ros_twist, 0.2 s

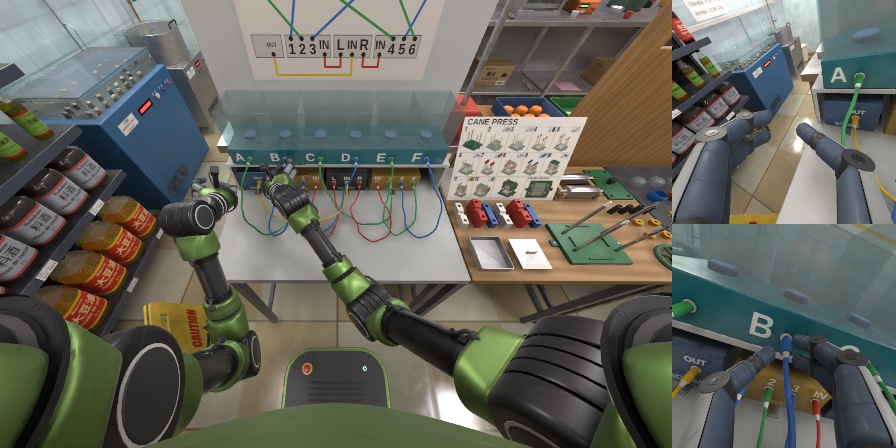R 712 181 986, 99 0 -14, 6 -91 42, 17, tips 0 -18 146, 12 17 147, -12 16 146. L 579 364 1027, 77 54 -34, 40 -83 -40, 27, tips 0 22 146, 12 -21 147, -12 -21 147. Base. Head 0 55. Camera 105 2 1503, 57 0 -82, 0 -100 0

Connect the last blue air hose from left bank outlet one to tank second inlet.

right_twist: {linear: {x: 0.000, y: -0.001, z: 0.002}, angular: {x: 0.00, y: 0.00, z: 0.00}}
right_gripper: {position: 0.017}
right_thumb: {thumb_x: 0.000, thumb_y: 0.005, thumb_z: 0.000}
right_index: {index_x: 0.000, index_y: 0.000, index_z: 0.000}
right_middle: {middle_x: 0.000, middle_y: 0.000, middle_z: 0.000}
left_twist: {linear: {x: 0.000, y: 0.000, z: 0.000}, angular: {x: 0.00, y: 0.00, z: 0.00}}
left_gripper: {position: 0.026}
left_thumb: {thumb_x: 0.000, thumb_y: 0.000, thumb_z: 0.000}
left_index: {index_x: 0.000, index_y: 0.000, index_z: 0.000}
left_middle: {middle_x: 0.000, middle_y: 0.000, middle_z: 0.000}
cmd_vel: {linear: {x: 0.000, y: 0.000}, angular: {z: 0.00}}
head: {pan: 0.00, tilt: 0.00}
